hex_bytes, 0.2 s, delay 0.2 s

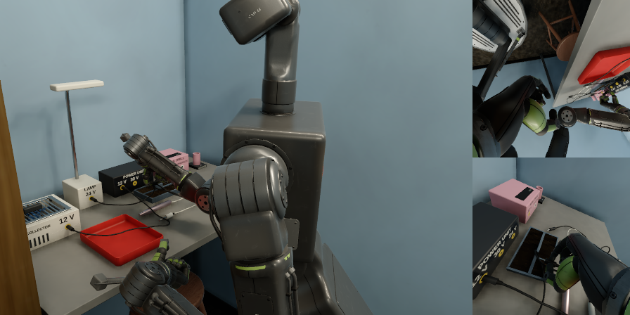R -278 566 1284, -20 96 20, 72 1 70, 1, tips 19 34 107, 19 54 109, 6 46 63, -10 43 56, -22 42 51. L -147 526 805, 6 -19 98, -15 -97 -18, 14, tips 17 -27 106, 17 -67 107, 7 -44 74, -10 -41 66, -22 -39 59. Base. Camera 624, 1 33 94, 100 -2 0

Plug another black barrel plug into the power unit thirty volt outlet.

8CC7F6863828868785FFF800800800800800800800800800800800800800800800800800800800800800D95800800800800800800800800800800800800800800800800800800
